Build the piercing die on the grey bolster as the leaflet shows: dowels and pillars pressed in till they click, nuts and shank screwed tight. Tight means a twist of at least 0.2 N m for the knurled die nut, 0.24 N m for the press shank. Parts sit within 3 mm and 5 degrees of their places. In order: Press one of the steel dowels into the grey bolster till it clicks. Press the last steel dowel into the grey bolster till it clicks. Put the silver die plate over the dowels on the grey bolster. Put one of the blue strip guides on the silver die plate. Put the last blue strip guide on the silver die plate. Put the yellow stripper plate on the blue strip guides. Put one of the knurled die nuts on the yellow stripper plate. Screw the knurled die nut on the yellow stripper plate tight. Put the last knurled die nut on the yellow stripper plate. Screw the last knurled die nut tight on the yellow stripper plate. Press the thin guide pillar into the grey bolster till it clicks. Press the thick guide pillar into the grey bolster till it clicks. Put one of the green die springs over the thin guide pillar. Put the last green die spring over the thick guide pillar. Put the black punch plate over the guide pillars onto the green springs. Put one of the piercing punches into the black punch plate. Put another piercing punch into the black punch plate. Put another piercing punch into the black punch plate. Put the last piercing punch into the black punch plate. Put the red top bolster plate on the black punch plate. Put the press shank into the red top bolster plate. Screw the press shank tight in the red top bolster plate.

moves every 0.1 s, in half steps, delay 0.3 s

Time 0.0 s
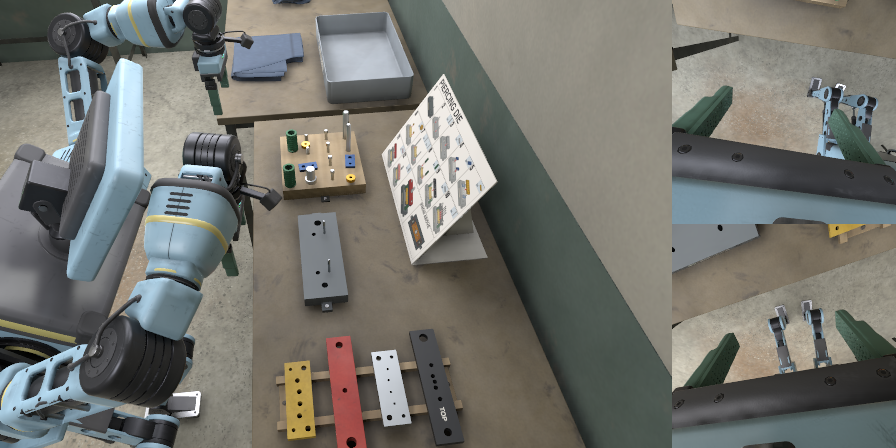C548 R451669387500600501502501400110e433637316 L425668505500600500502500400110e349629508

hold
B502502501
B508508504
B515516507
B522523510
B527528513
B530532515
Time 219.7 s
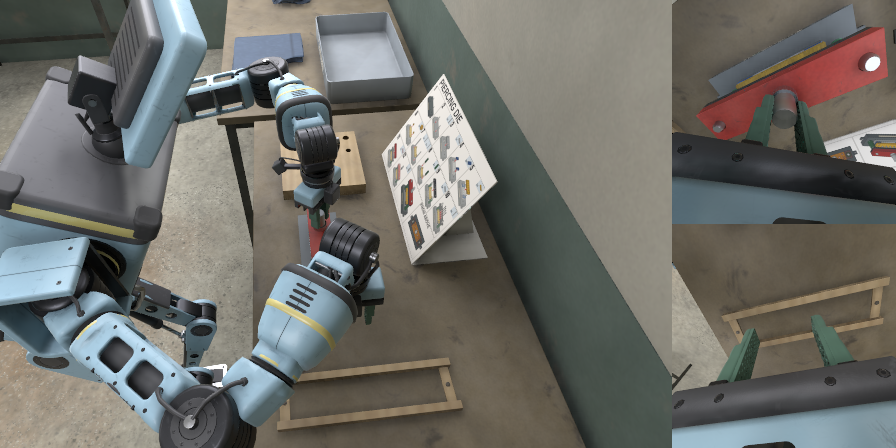C548 R502690359500600500599500510060e456653300 L486697428501600500562500578024e457652500

L498502501501500502500
hold
hold
L498502501501452502510e498492501
L498502501500406500500
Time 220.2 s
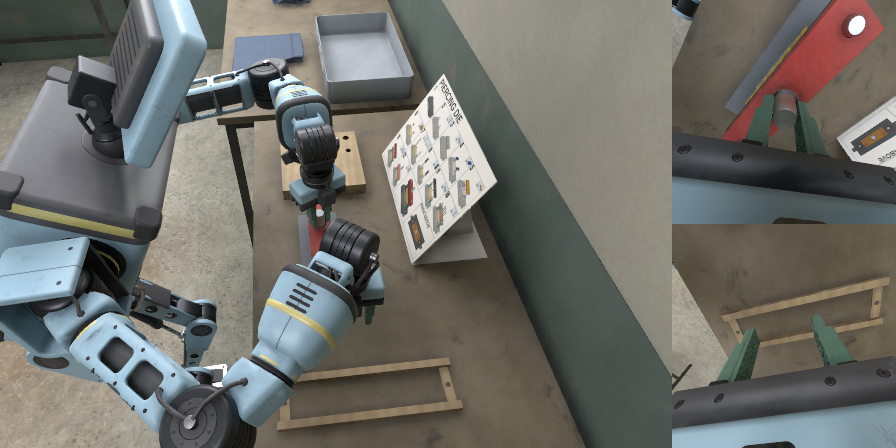C548 R502690359500600500599500510060e456653300 L486697428501600500583500555024e458653500

L500500500500388500500
L500500500501388502500e500492497
L502500499501386502500
L500500500502386499500
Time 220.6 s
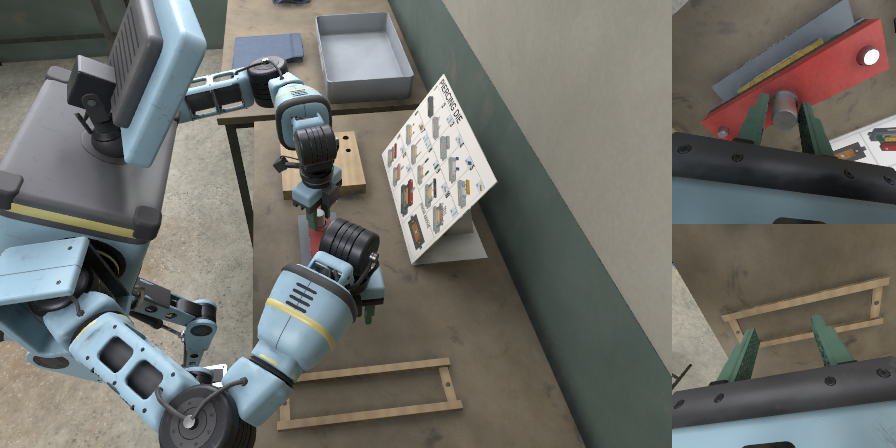C548 R502690359500600500599500510060e456653300 L486698428501600499552500585034e457652500

L500500500502386499500e498492501
L500500500500388500500
L502498499500388500500
L500500500500386500500e498490501
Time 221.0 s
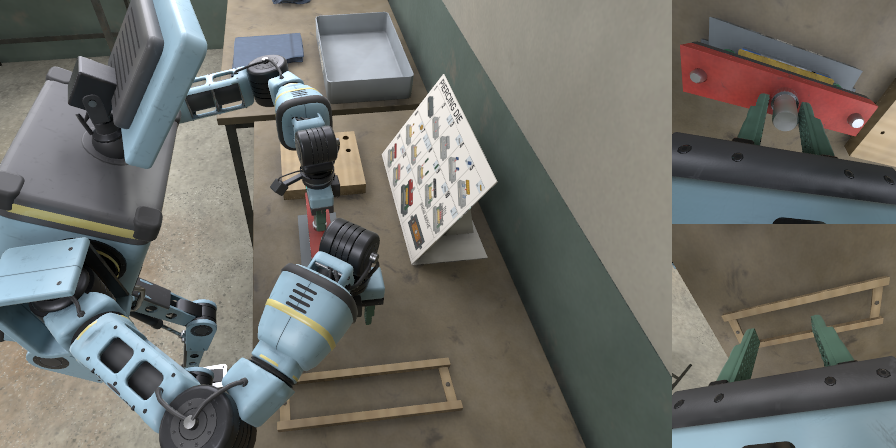C548 R502690359500600500599500510060e457653300 L486698428500600500471500596034e457651500

L500500500502386499500
L500500500502386499500
L500500500500388500500e499488498
L500500500500388500500
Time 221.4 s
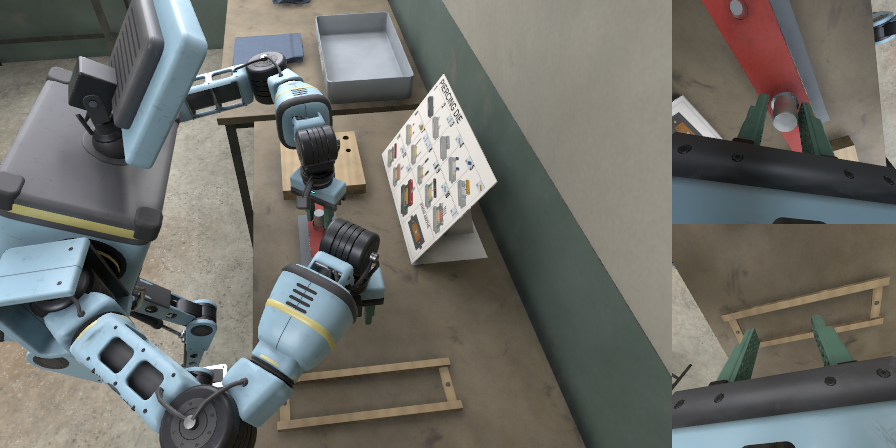C548 R502690359500600500599500510060e457654300 L486698428500600500410500543034e457649500

L500498500500386500500
L499502498500386500500e498486501
L500500500500386500500
L500498500500388500500
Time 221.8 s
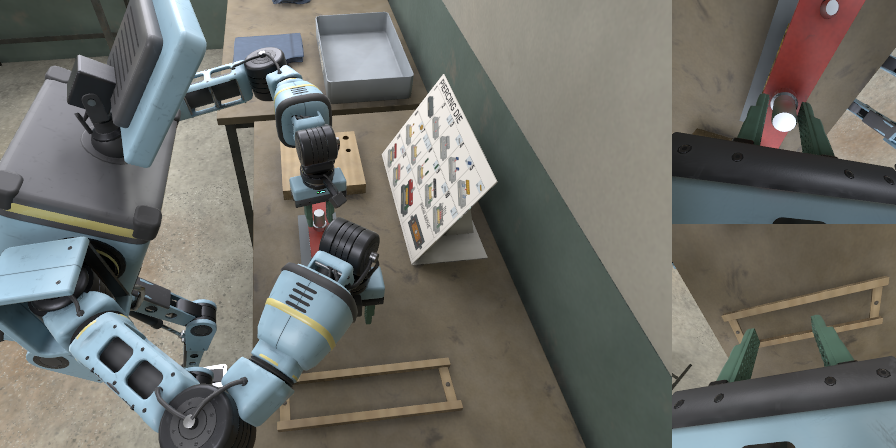C548 R502690359500600500599500511060e456653300 L486698428500600500408500462034e457646500

L500498500500388500500
L500500500502386499500e497484497
L500502500502386499500
L500500500499388498500e496482501
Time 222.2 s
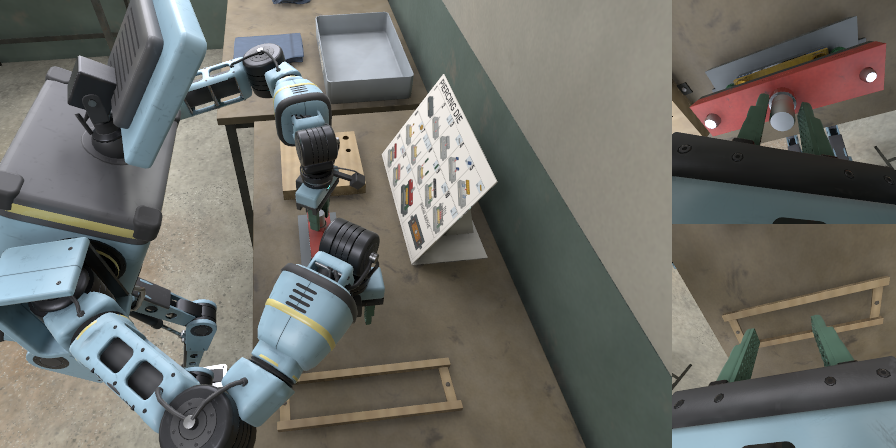C548 R502690359500600500599500510060e456653300 L486697428500600500467500406034e456644499

L500500500499388498500
L500498500500386500500
L500500500500386500500e498484494
L502500499500394500500
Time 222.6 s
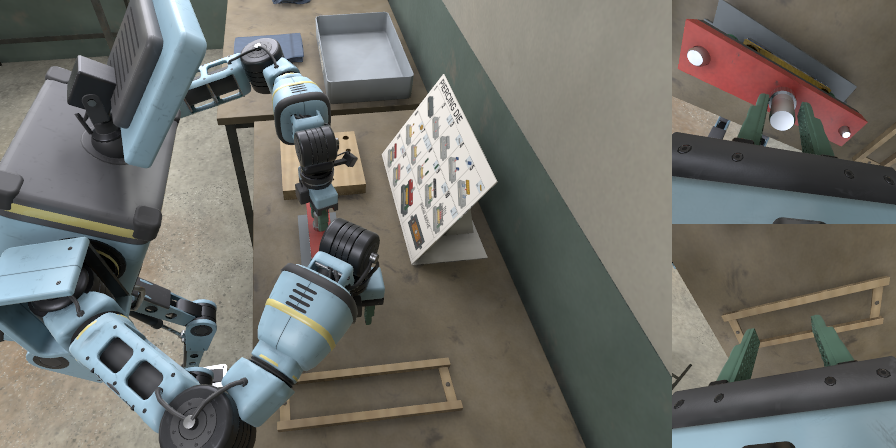C548 R502690359500600500599500510060e456653300 L486698428501600500548499412034e456641499

L500500500500434500500
L500498500500476500500
hold
L500500500
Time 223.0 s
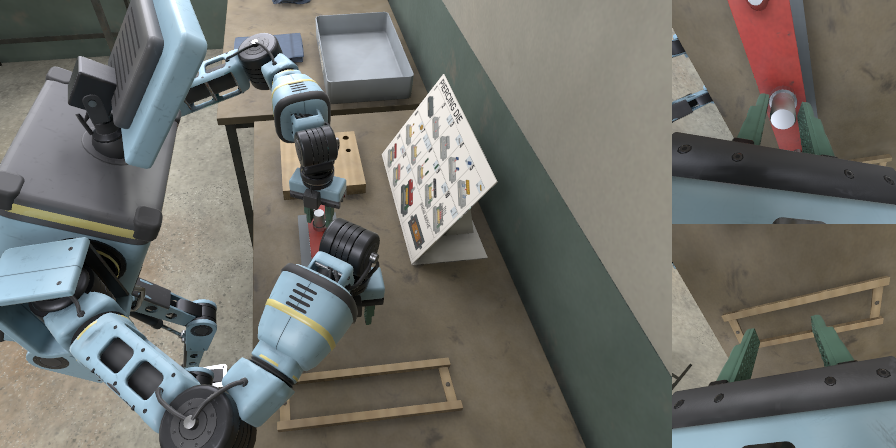C548 R502690359500600500599500510060e457653300 L486698428500600500596500472034e455638499

L500500500500508500466
L500500500500546500500
L500500500500590500500e503512503
L503502500500610500500
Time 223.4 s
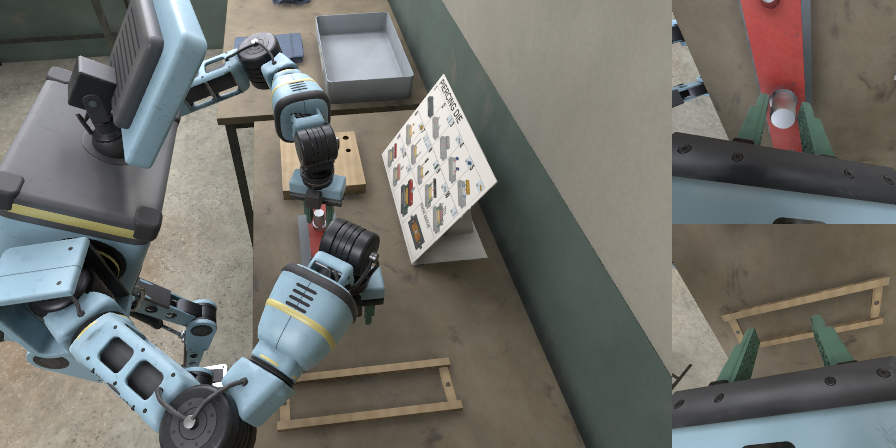C548 R502690359500600500599500510060e457653300 L486698428500600500597500475034e455638499

L503502500498614501500e501510504
L504502499498616501500
L504502499500616500500
L504502499500614500500
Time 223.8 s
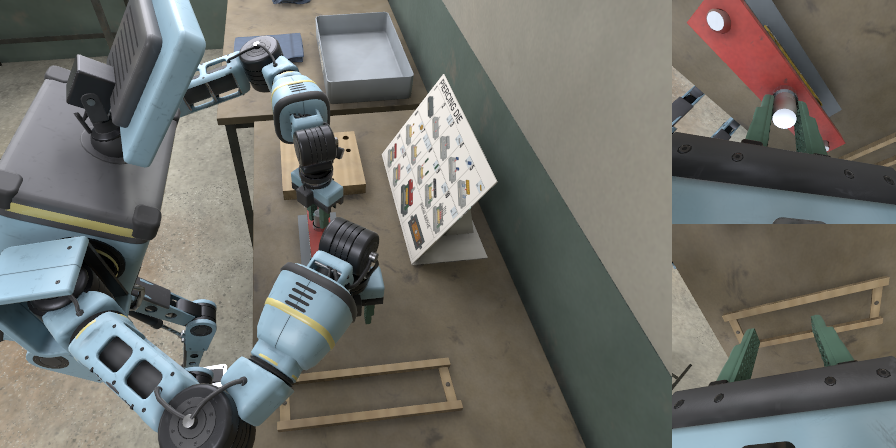C548 R502690360500600500599500511060e456653300 L485697428500600500563500423024e456640499

L506502498500614500500e505514496
L505502496500616500500
L505502496500616500500e503506497
L505502496501616502500
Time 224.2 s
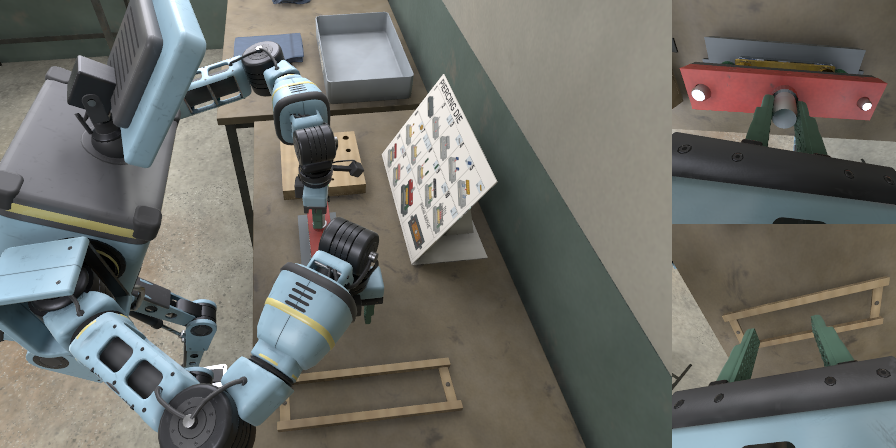C548 R502690360500600500599500511060e457653300 L485697428501600500485500401024e456643500

L503502495501614502500
L503502495500614500500
L502502493500616500500e503510495
L502502493500616500500
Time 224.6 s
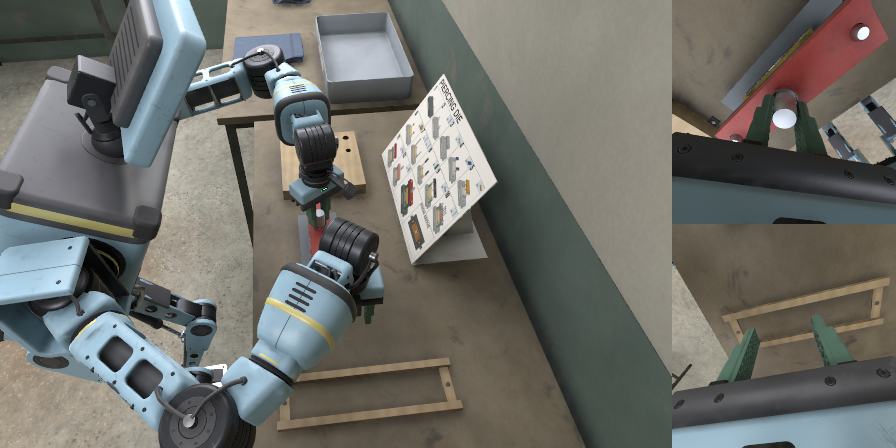C548 R502690360500600500599500511060e457653300 L486697429500600500416500446024e456645500

L502502493501616502500e502506496
L500502494501616502500
L499502493501616502500
L499502493501616502500e502508496
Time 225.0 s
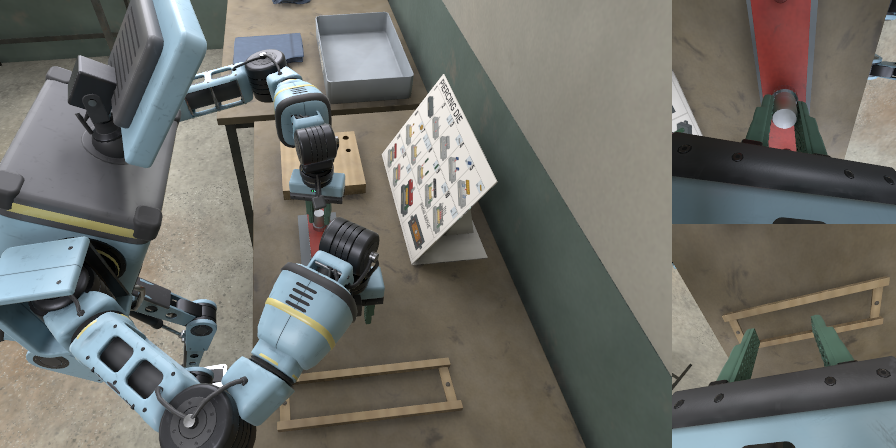C548 R502690360500600500599500510060e457653300 L486697429501600500403501526024e457648500

L498502494501614502500
L498502494501616502500e502506496
L496502495501616502500
L497502497501616502500e502506496
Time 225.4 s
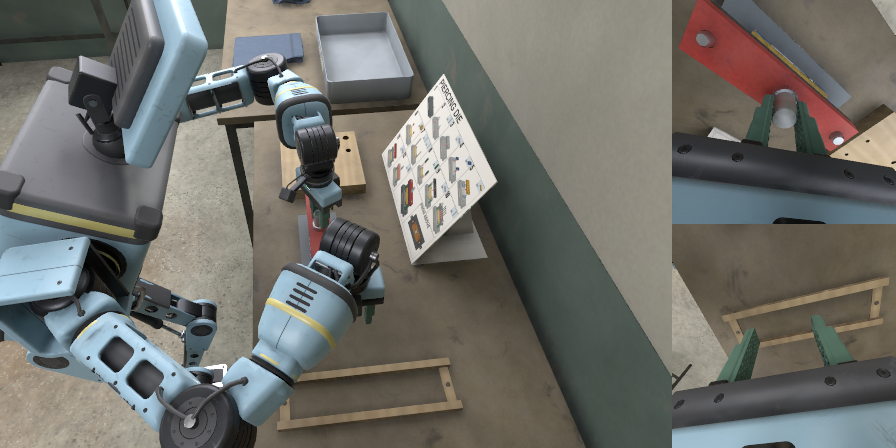C548 R502690360500600500599500510060e457653300 L486698428501600500455501589024e457650500

R500500500 L500500500500496500500
hold
hold
hold
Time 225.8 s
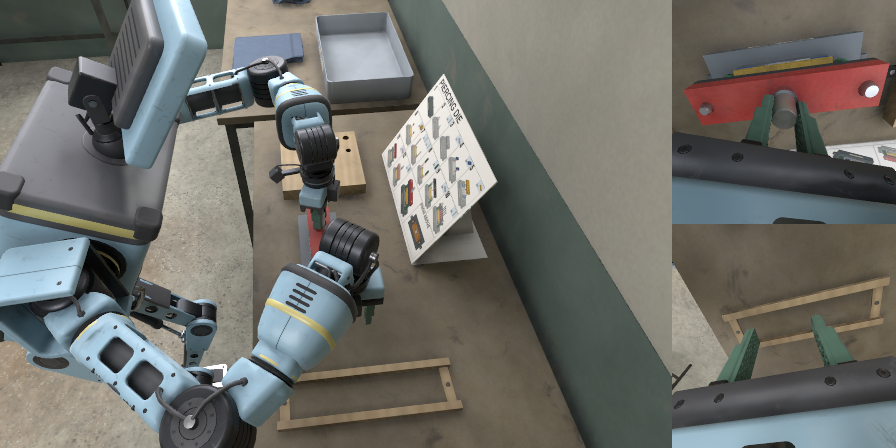C548 R502690359500600500599500510060e457654300 L486698428501600500528500596025e457651500

hold
L502500499500508500500
L502500499500516500500
L502500499500514500500
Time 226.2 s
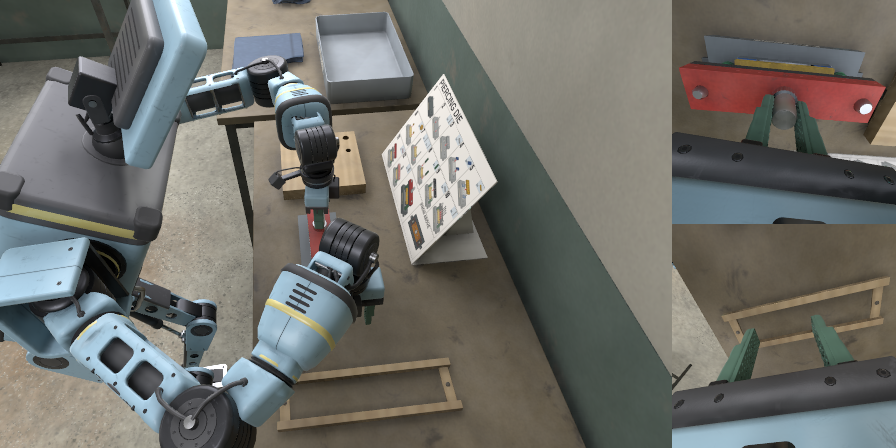C548 R502690359500600500599500510060e457654300 L486698428501600499503501600024e457651500

hold
hold
L502500499500508500500
L502500499500512500500
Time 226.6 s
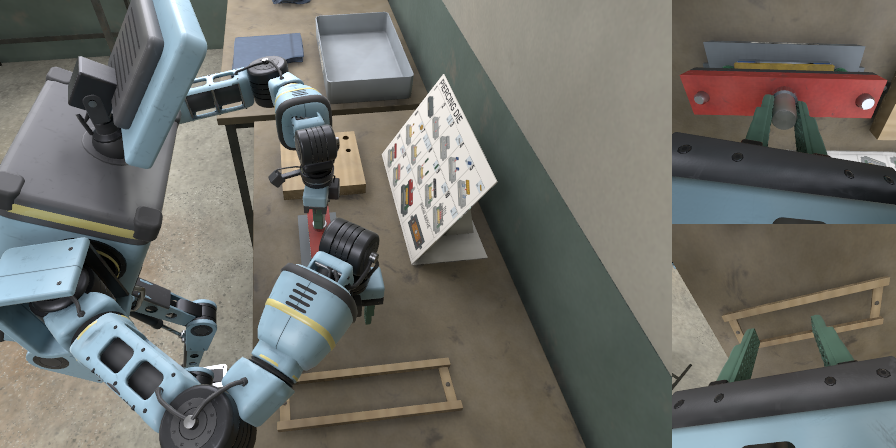C548 R502690359500600500599500511060e457654300 L486698428501600499510501600024e457652500

L502500499500510500500
hold
hold
L502500499500504500536
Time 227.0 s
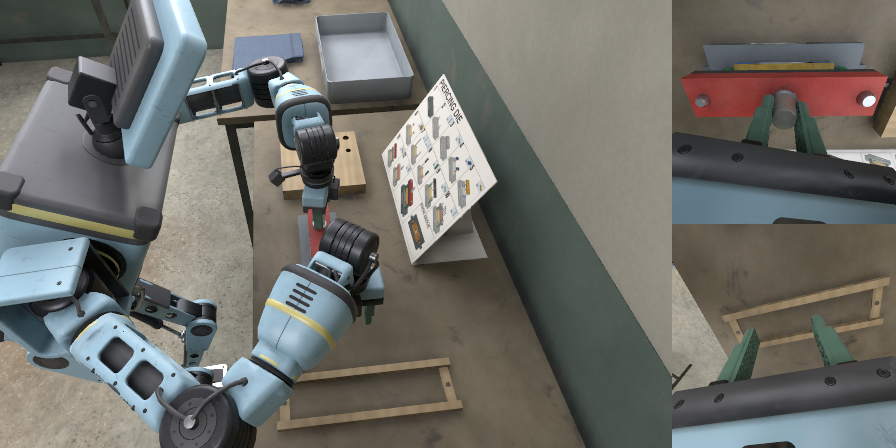C548 R502690359500600500599500511060e457654300 L486698428501600499514501599024e457652500

hold
L500500500
hold
hold
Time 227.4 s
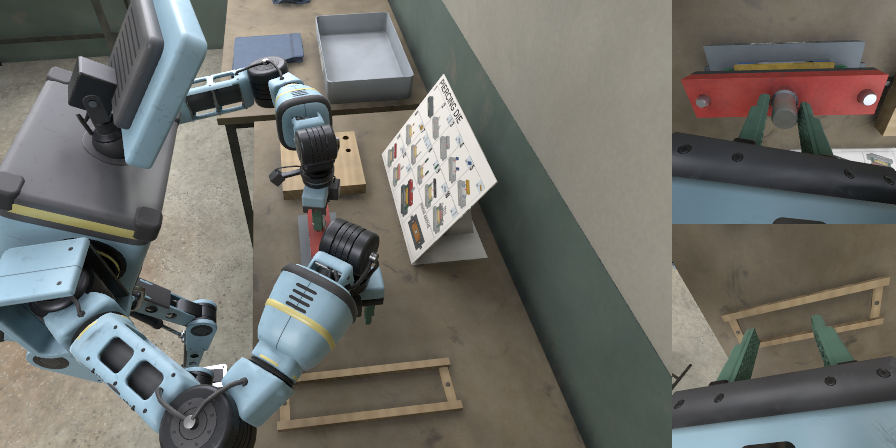C548 R502690359500600500599500510060e457654300 L486698428501600499515501599040e457652500

hold
L500494500
L500468500
L501440507
L501436541e486466530
